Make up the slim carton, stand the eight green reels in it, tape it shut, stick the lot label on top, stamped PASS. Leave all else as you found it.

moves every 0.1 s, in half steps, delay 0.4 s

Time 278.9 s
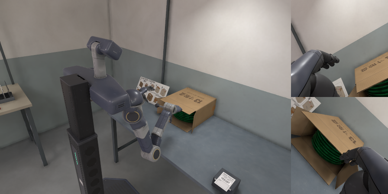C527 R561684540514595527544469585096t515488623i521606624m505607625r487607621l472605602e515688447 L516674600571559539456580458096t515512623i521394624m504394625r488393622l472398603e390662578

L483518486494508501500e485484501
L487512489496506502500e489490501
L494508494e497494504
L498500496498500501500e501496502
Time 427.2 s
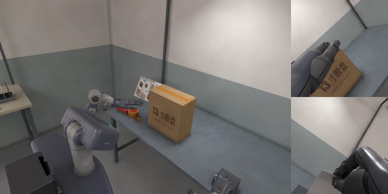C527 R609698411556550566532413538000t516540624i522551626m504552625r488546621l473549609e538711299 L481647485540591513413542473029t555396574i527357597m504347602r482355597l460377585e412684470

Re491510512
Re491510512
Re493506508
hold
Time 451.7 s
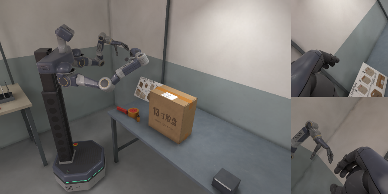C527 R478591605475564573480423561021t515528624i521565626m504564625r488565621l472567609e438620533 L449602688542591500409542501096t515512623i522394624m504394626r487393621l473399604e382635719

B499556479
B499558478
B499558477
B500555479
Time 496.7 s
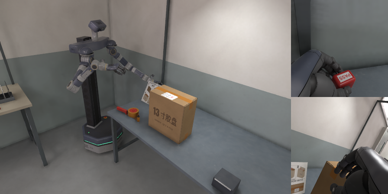C527 R456630621565574517576436489021t516529624i521565626m504564625r488565621l472567609e346663615 L556719735553566447427505432024t521473624i521432626m504435625r488438621l473438609e452672795

L498528501
L498536501
L497534499
L498526501
L498516501t497471489i500519494m500509496
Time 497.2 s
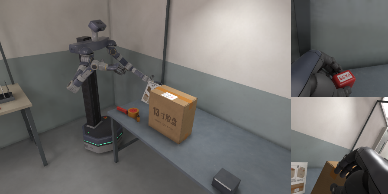C527 R456630621565574517576436489021t516529624i521565626m504564625r488565621l472567609e346663615 L557723735553566448427505432024t521473624i521432626m504435625r488438621l473438609e452673793

L497508499
L498504501
hold
hold
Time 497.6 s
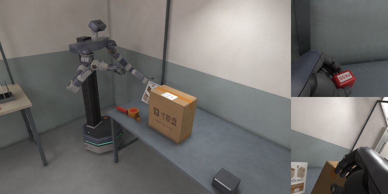C527 R456630621565574517576436489021t516529624i521565626m504564625r488565621l472567609e346663615 L557729735553566447427505432024t521473624i521433626m504435625r488438621l473438609e451675791

L498500501
hold
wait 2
L498498501
hold
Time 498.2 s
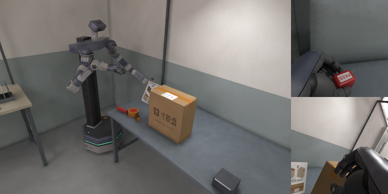C527 R456630621565574517576436489021t516529624i521565626m504564625r488565621l472567609e346663615 L556729735553566447427505432024t521473624i522433626m503435625r488438621l473438609e451675790

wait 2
Lt498473491i499517495m500508497
Lt499486497i499508498m500504499r500502500
Lt500501500i500499500m501500500r500499500
Lt500501500i500498500m500498500r500498500l500498500
Lt500502500i500497500m500497500r500497500l500496500
Lt500503500i500497500m500496500r500496500l500495500
Lt498509500i500492500m500492500r500490500l500487500
Lt496512500i500489500m500488500r500486500l500486500
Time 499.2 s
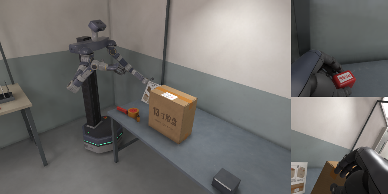C527 R456630621565574517576436489021t516529624i521565626m504564625r488565621l472567609e346663615 L556729735553566448427505432027t521475625i522431626m503434625r487437621l473438609e451675790

Li499492500r500487500l500488500
Lt497505500m501494500r500492500l500493500
Lt498502500l500495500
Lt498500500l500497500
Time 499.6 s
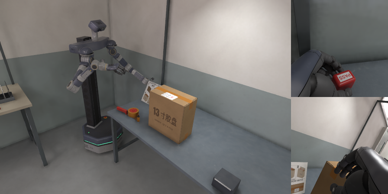C527 R456630621565574517576436489021t516529624i521565626m504564625r488565621l472567609e346663615 L556729735553566448427505432039t520480625i522425626m503428625r487430621l473428609e451675790

hold
hold
hold
hold
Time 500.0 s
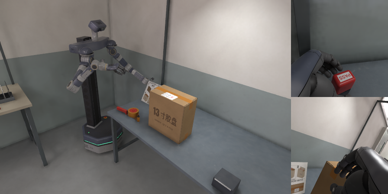C527 R456630621565574517576436489021t516529624i521565626m504564625r488565621l472567609e346663615 L556729735553566448427505432053t515487625i521419626m504420625r487419621l473416609e451675790

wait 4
L498494501
L498482501
L498466501
L498448501
L498434501e509482525
L496424502e511478528
L492418502e508478527
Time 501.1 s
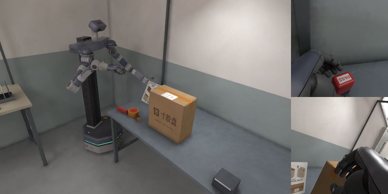C527 R456630621565574517576436489021t516529624i521565626m504564625r488565621l472567609e346663615 L556725735553566448427505432053t515487625i521419626m504420625r487419621l473416609e451674792

L475418505e497484531
L455422509e481494536
L436428512e468500538
L421432514e461504537
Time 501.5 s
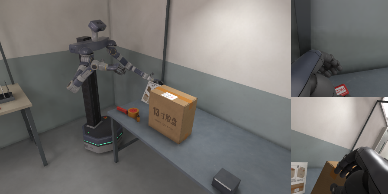C527 R456630621565574517576436489021t516529624i521565626m504564625r488565621l472567609e346663615 L556709735553566448427505432053t515487625i521419626m504420625r487419621l473416609e453671798

L416432514e458506535
L415432515e460504531
L415432515e464500529
L416432514e468498525
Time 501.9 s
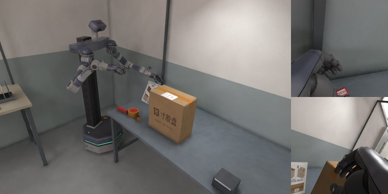C527 R456630621565574517576436489021t516529624i521565626m504564625r488565621l472567609e346663615 L543693737553566448427505432053t515487625i521419626m504419625r487419621l473416609e446670806

L415434512e473496522
L415434515e478496519
L417434516e486494517
L421436514e493492513
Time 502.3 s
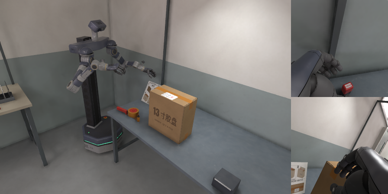C527 R456630621565574517576436489021t516529624i521565626m504564625r488565621l472567609e346663615 L524678741553566448427505432053t515487625i521419626m504420625r487419621l473416609e438670812

L438448511e499492507
L458466507e504496503
L477482504e504498500
L492492502
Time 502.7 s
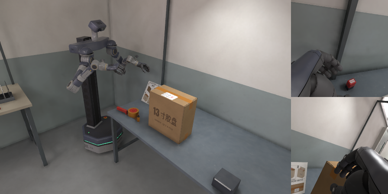C527 R456630621565574517576436489021t516529624i521565626m504564625r488565621l472567609e346663614 L506664744553566448427505432053t515487625i521419626m504419625r487419621l473416609e434669816

hold
hold
hold
hold
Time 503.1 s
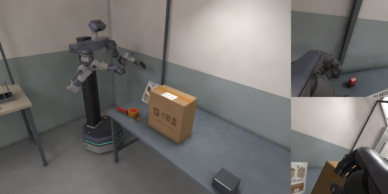C527 R456630621565574517576436489021t516529624i521565626m504564625r488565621l472567609e346663615 L500659745553566448427505432053t515487625i521419626m504419625r487419621l473416609e435669817

hold
hold
L499500503
hold
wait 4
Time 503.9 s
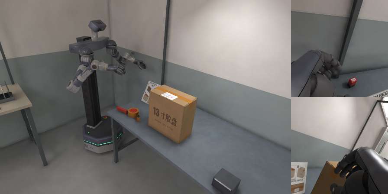C527 R456630621565574517576436489021t516529624i521565626m504564625r488565621l472567609e346663615 L500659745553566448427505432053t515487625i521419626m504419625r487419621l473416609e434669817

hold
hold
hold
hold
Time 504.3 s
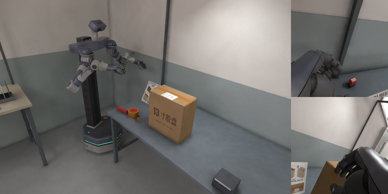C527 R456630621565574517576436489021t516529624i521565626m504564625r488565621l472567609e346663615 L500659745553566448427505432053t515487625i521419626m504419625r487419621l473416609e434669817

hold
hold
hold
hold
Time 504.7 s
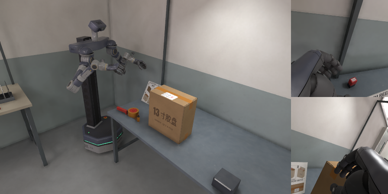C527 R456630621565574517576436489021t516529624i521565626m504564625r488565621l472567609e346663615 L500659745553566448427505432053t515487625i521419626m504419625r487419621l473416609e434669817

done
